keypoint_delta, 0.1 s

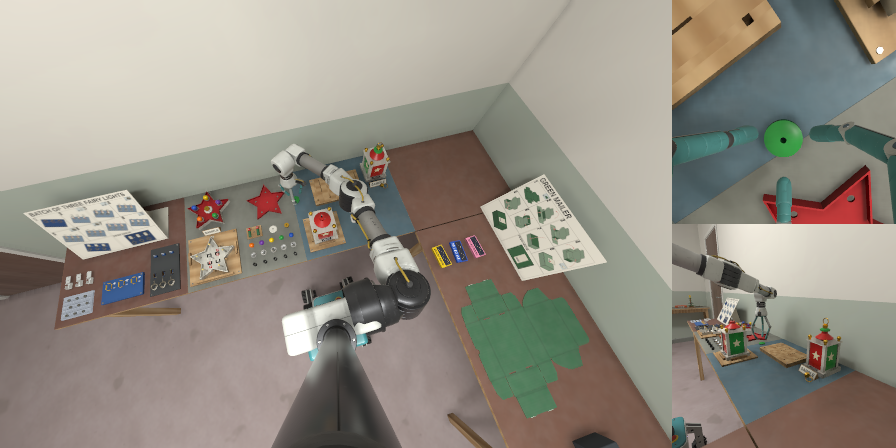R -228 1089 581, 0 100 -1, -76 0 -65, 57, tips 0 -35 199, 30 18 200, -30 17 200. Base. Camera 1139, 0 93 36, 100 0 0

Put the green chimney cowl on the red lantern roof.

R500500500504500504497501499t500500500i500500500m500500500 B500500500
